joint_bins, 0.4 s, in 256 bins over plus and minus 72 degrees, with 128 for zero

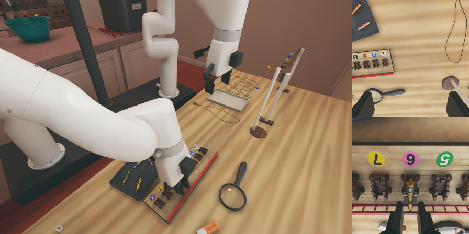R joints 154 -38 -121 120 -67 40 -110, 538 -70 54, 29 3 -96, -12 99 0, 19. L joints 39 -14 -19 125 -5 69 -157, 447 201 255, 0 0 -100, 0 100 0, 89. Camera 706 -270 545, -53 55 -65, 71 70 1

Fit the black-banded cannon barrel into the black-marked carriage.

128 128 128 128 127 128 128 54 128 128 128 128 128 128 128 255
